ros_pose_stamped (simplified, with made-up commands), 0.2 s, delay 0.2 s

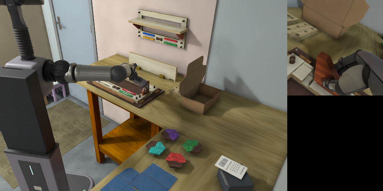R 413 -535 948, 37 -22 -90, -46 -89 3, 9, tips 14 26 105, 19 47 105, 4 48 105, -11 47 102. Base. Camera -916 -743 1728, 84 14 -53, 17 -99 1
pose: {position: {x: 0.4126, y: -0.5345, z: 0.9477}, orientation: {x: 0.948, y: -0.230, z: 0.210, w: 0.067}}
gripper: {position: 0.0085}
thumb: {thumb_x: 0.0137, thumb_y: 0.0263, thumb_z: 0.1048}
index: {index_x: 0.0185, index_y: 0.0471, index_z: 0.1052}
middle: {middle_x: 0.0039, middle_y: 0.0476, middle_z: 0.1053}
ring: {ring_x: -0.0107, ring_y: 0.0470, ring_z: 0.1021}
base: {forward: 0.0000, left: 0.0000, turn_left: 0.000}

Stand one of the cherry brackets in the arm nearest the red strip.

pose: {position: {x: 0.4163, y: -0.5364, z: 0.9516}, orientation: {x: 0.947, y: -0.221, z: 0.211, w: 0.103}}
gripper: {position: 0.0000}
thumb: {thumb_x: 0.0156, thumb_y: 0.0579, thumb_z: 0.0898}
index: {index_x: 0.0164, index_y: 0.0296, index_z: 0.0967}
middle: {middle_x: 0.0037, middle_y: 0.0396, middle_z: 0.1010}
ring: {ring_x: -0.0096, ring_y: 0.0422, ring_z: 0.1001}
